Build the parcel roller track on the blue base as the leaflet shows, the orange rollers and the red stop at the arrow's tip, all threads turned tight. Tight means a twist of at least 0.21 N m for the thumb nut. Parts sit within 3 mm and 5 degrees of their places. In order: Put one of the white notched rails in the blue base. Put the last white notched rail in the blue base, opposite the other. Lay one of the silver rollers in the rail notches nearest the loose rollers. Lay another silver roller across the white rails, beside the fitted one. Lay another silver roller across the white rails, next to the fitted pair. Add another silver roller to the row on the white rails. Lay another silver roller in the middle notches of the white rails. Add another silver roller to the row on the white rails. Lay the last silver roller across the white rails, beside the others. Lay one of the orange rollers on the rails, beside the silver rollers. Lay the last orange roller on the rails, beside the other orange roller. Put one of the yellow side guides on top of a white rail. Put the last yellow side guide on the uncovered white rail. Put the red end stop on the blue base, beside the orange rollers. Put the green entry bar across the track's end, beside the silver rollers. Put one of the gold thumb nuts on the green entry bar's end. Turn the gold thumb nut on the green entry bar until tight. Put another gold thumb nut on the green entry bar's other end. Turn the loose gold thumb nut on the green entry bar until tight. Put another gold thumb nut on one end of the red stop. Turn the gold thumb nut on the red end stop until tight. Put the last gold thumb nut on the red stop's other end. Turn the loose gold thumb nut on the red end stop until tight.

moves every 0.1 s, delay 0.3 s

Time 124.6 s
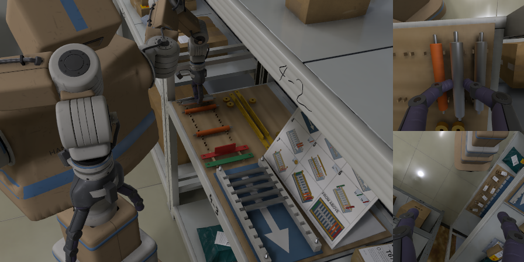C540 R467648359500600500566500575126t500426646i500574647e412584367 L504748598501600495467505594013t500514645i500485646e476634574

L523493438
L522493439500500500500e520503500
L521493439e525506500
L522493437e534509498
L522493437e542511495
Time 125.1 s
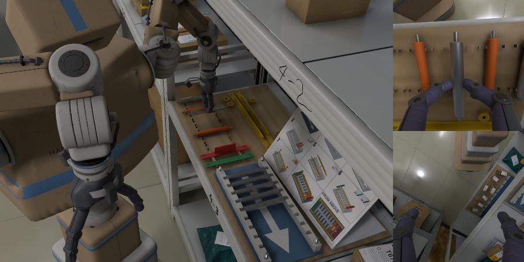C540 R467648359500600500566500575126t500426646i500574647e412584367 L515743570501600497467503594013t500514645i500485646e480630574

L521494439500500501500e548514492
L522494437
L522495439500500500500
L521496439
L522497437500500500500
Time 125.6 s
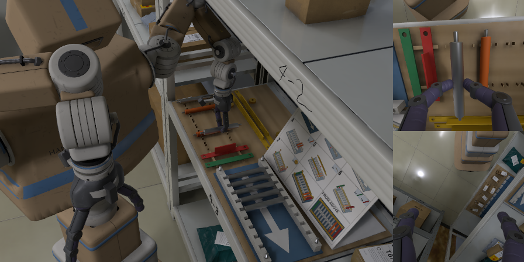C540 R467648359500600500566500575126t500426646i500574647e412584367 L527740537500600498467502595013t500514645i500485646e504637570

L522498438
L522498438501500500500
L521498438
L521498437e538513441
L520498438e532502438
